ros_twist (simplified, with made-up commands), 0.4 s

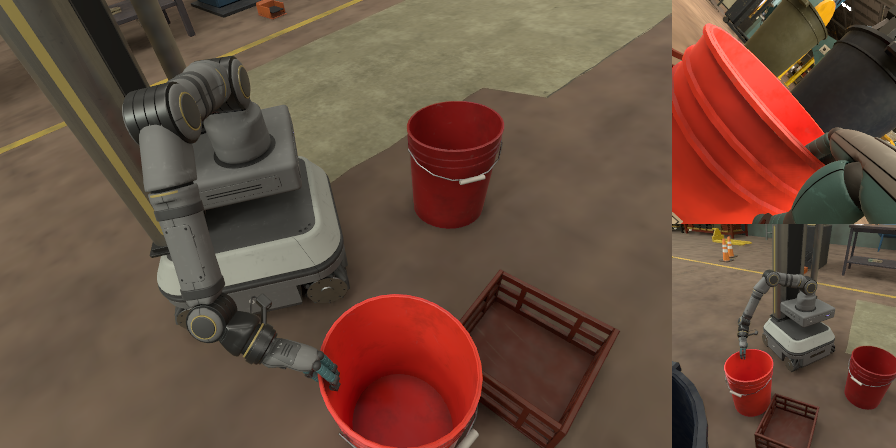R 157 -518 255, 32 -20 -93, 78 -49 37, 23, tips 13 19 105, 18 54 106, 3 56 105. Camera 224 -796 886, 1 71 -71, 98 -16 -15

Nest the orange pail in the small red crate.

twist: {linear: {x: 0.001, y: -0.001, z: -0.002}, angular: {x: 0.00, y: 0.00, z: 0.00}}
gripper: {position: 0.011}
thumb: {thumb_x: 0.000, thumb_y: 0.015, thumb_z: 0.000}
index: {index_x: 0.000, index_y: 0.002, index_z: 0.000}
middle: {middle_x: 0.000, middle_y: -0.011, middle_z: 0.000}
